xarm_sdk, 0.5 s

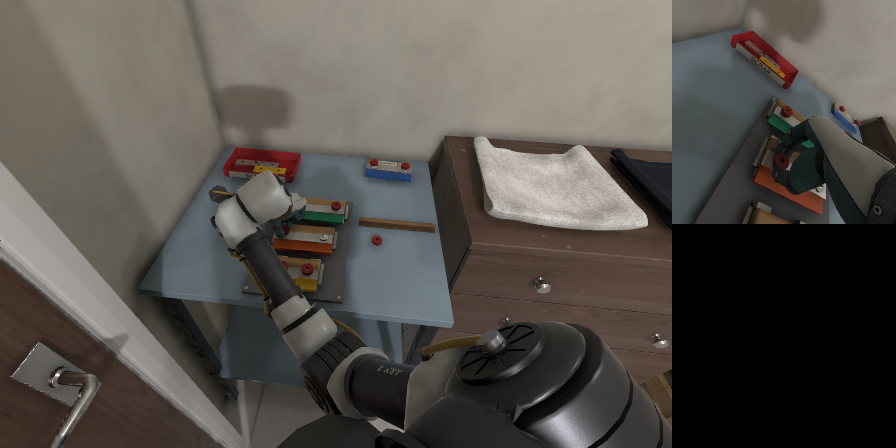R 547 -297 56, 1 1 -100, 67 -74 0, 18, tips 14 29 124, 24 61 126, 6 62 125, -10 43 56, -22 41 51. Base. Head -39 44. Camera 69 -55 611, 53 -45 -71, -63 -77 2
arm.set_servo_cartesian([547.1, -296.9, 56.0, 180.0, -0.8, 42.4])
arm.set_gripper_position(157)
arm.move_thumb(14.3, 29.0, 124.1)
arm.move_index(24.2, 60.9, 125.7)
arm.move_middle(5.9, 62.5, 124.9)
arm.move_ring(-10.0, 43.1, 55.8)
arm.move_little(-21.8, 41.4, 51.0)
base.move(0.0, 0.0, 0.0)
head.move(-39.4, 44.2)

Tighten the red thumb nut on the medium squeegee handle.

arm.set_servo_cartesian([547.2, -296.3, 55.7, 180.1, 0.1, -14.0])
arm.set_gripper_position(25)
arm.move_thumb(16.2, 39.1, 121.1)
arm.move_index(23.2, 55.9, 123.6)
arm.move_middle(5.9, 57.5, 122.9)
arm.move_ring(-10.1, 43.4, 55.6)
arm.move_little(-21.3, 41.3, 51.4)
base.move(0.0, 0.1, 0.0)
head.move(-39.3, 44.2)
